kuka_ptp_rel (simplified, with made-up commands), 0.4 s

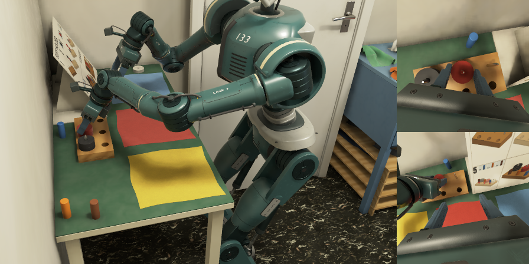R joints 32 35 -17 129 -142 115 38, 449 -241 965, 49 0 -87, 0 -100 0, 75. L joints 71 -8 -83 58 -132 66 46, 572 -144 844, 45 -21 -87, -42 -91 0, 51. Torso joints 368. Base. Camera 572 1035 1583, -27 -79 -55, -95 30 4

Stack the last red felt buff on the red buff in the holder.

L: PTP_REL {A1 -0.01, A2 0.06, A3 0.01, A4 0.09, A5 -0.03, A6 -0.02, A7 0.06}
L: GRIP(60.6)
